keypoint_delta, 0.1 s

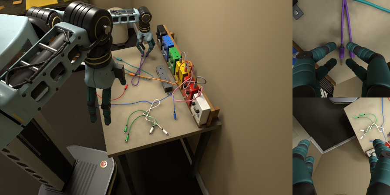R -115 443 354, 0 100 0, 23 0 97, 112, tips 19 -66 131, 19 66 131, -19 66 131, -19 -66 131. L -36 827 1019, 0 100 -4, -95 1 31, 18, tips 18 17 131, 19 -17 131, -19 -17 131, -19 17 131. Base. Camera 888, -3 78 62, 100 4 0

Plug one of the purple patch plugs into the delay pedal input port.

L503508505492500493501500489t500500500i500500500m500500500r500500500 B500500500
